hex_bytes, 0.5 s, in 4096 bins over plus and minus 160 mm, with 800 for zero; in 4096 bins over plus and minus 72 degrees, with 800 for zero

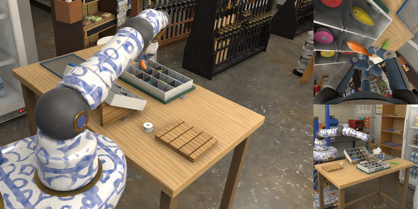R -36 570 1270, -29 86 43, -62 -51 60, 20, tips 0 27 102, 13 6 147, -11 5 146. Base. Camera 647, 3 53 85, 100 -6 0

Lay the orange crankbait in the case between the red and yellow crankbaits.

81372692E8008027FAF6B800800800800800800800800800800800800
